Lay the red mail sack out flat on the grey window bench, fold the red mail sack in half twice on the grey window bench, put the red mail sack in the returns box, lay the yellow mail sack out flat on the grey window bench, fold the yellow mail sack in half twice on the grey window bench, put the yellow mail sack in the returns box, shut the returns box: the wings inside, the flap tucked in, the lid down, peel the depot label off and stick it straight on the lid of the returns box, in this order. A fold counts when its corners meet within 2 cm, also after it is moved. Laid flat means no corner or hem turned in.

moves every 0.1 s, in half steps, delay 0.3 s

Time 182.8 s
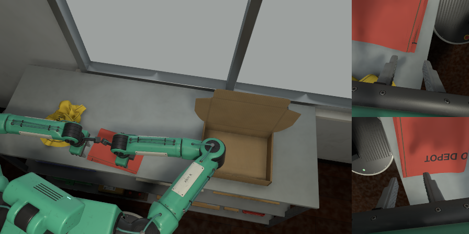C563 R447839363500600500524500597046e538774349 L396838376499600500476500403046e305768378

R507562489506504499497 L513562494506504499500
R505558491504504499500 L510558497504502499500
R503552496 L506552497
R502542498 L502540500
R500528500 L500526500
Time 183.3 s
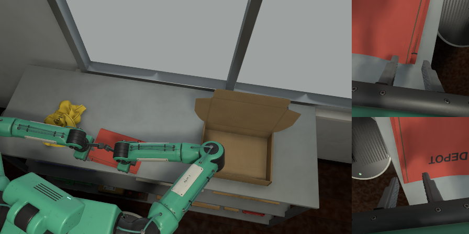C563 R449853361501600504528495596043e539781347 L399852375501600504473504404043e309777379

R500516498 L500518498
R500506498
R500502498 L500500498
hold
hold
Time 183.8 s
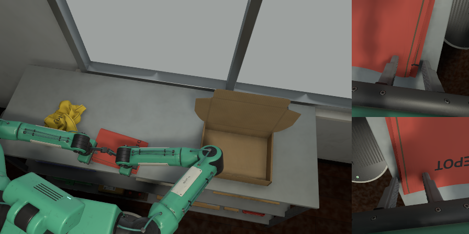C563 R449862360501600505528495596043e538786346 L400861375501600504472504404043e310781378

hold
R500502498 L500502498
R500504500 L500506498
R502506500 L502506498
R502506498 L502506498
R502508498 L500508498
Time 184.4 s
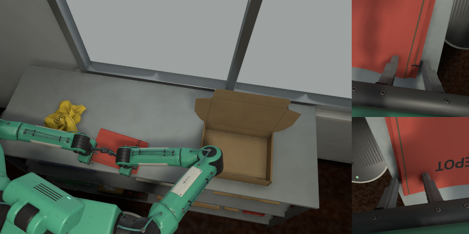C563 R449862361501600505528495596043e538786346 L399861375501600504472504404043e310781378

hold
hold
hold
hold
R502506498 L500506498502500498500
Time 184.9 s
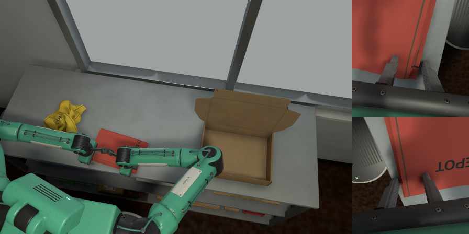C563 R449863361501600505528495596043e538786346 L400862375502600505472505404043e310782378

L500508498504500498500
L500508498504500499500
L500506498502500500500
hold
hold
R502506500502500498490 L502506500500500500490
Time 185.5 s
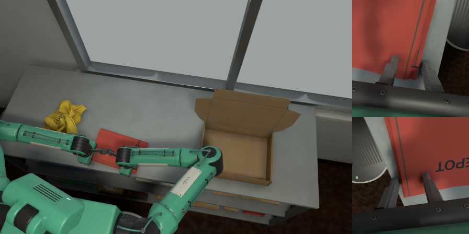C563 R449863361501600505528495596043e538786346 L400862375502600508472508404043e309782378

R503506506 L503506506502500500500
R503506510502500500490 L503506510504500498490
R506506513504500499500 L504506512504500498500
R506506511506500499490 L502506512506500497490
R506506511508500497490 L502506514508500497490
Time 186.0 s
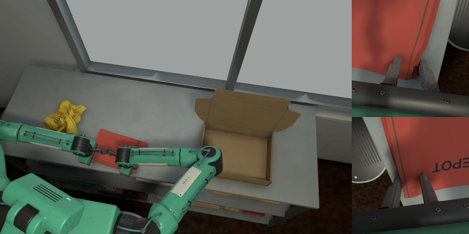C563 R449863362502600506528493596023e538786347 L400862376503599510472510404024e310782378

R506506511510500497492 L502506512510500499493
R506504513512500496492 L504506514512500498493
R508504513510502497493 L502506512510500497500
R505506509506502497493 L501506506
R505506505504500498494
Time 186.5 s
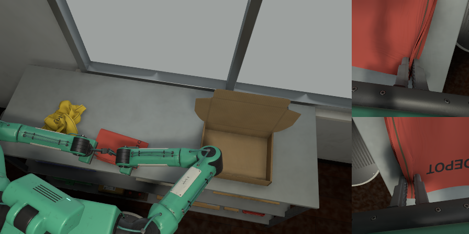C563 R450862365504599514528485595014e537786347 L401862379505598517472518406007e310782378

hold
R502506504502500500500
hold
L498506502
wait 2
L500500500
hold
L500500500
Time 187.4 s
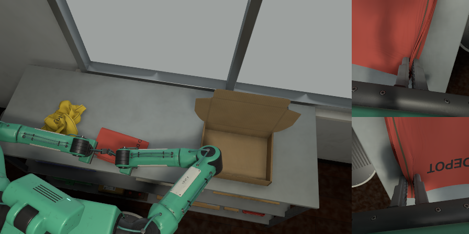C563 R450862365505599516528483595013e537786347 L401862380506598519472520406006e309782378

L498496498500500500507
L497496494496500502500
L499496490492500503509
L498496488492500503500
L498498488492498503510
L498500488490498503500
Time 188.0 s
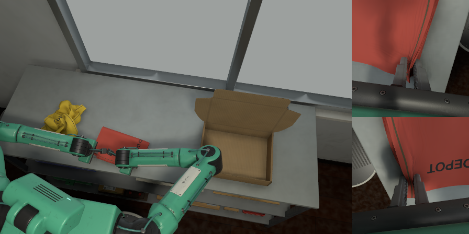C563 R450862365505599516528484595013e537786347 L401861379505598517472518406021e309782378

L496500488490500503510
L497500490492500503500
L499500492
L499500496498500500500
hold
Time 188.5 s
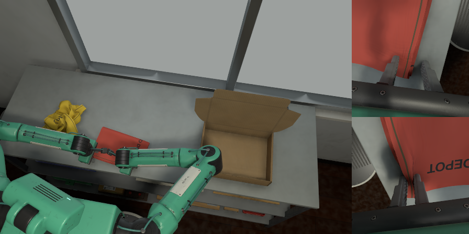C563 R450862365505599516528484595013e537786347 L400861376503600509472509404042e310782378

hold
hold
L502496502
L503494506
L506496511502500500500
L508500513504502499496
